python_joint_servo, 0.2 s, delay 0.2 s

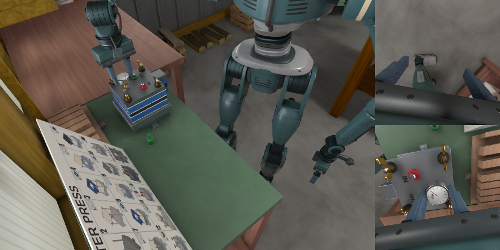R joints 66 75 -64 110 -94 95 -33, 402 -374 1046, 0 0 -100, 92 -40 0, 42. L joints 6 35 -93 50 -162 16 -25, 97 327 495, -1 -1 -100, 99 -17 -1, 110. Torso joints 487. Camera 853 134 1533, -55 -35 -75, -46 88 -7
right.servo_j([1.157, 1.310, -1.117, 1.927, -1.649, 1.655, -0.567])
right.gripper.move(0.042)
left.servo_j([0.110, 0.607, -1.627, 0.877, -2.825, 0.271, -0.429])
left.gripper.move(0.110)
torso.move(0.487)

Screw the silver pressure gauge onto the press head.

right.servo_j([1.137, 1.311, -1.125, 1.927, -1.664, 1.626, -0.569])
right.gripper.move(0.033)
